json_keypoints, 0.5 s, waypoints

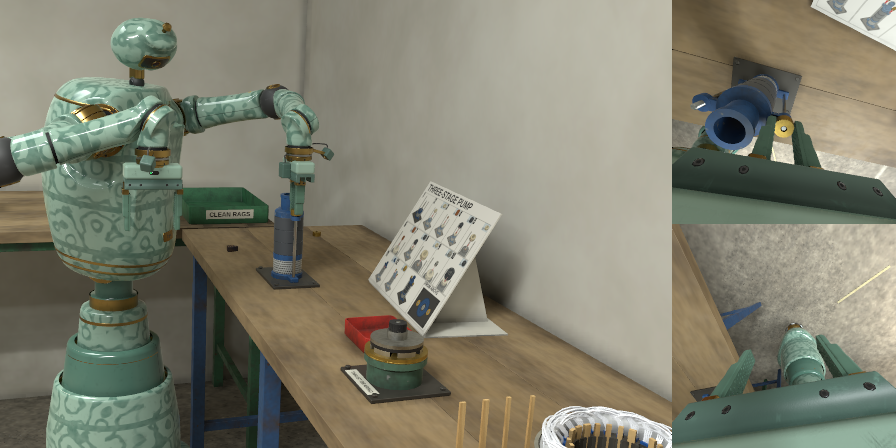R 294 -431 1067, 0 -1 -100, -86 -50 0, 86. L 496 -29 1045, 0 0 -100, 53 -85 0, 24. Base. Camera 926 -1899 1412, -17 96 -20, 98 18 5
{"right": {"points": [293.6, -429.7, 1187.1, 339.4, -403.9, 1066.9, 247.8, -457.4, 1067.3]}, "left": {"points": [496.1, -28.9, 1165.0, 507.4, -47.1, 1044.9, 484.2, -10.3, 1045.0]}, "base": [0.0, 0.0, 0.000]}

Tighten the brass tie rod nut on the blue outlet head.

{"right": {"points": [293.4, -429.8, 1187.1, 339.1, -404.0, 1066.9, 247.6, -457.5, 1067.3]}, "left": {"points": [495.6, -29.7, 1166.5, 491.5, -58.5, 1046.4, 499.3, -0.5, 1046.5]}, "base": [0.0, -0.1, 0.000]}
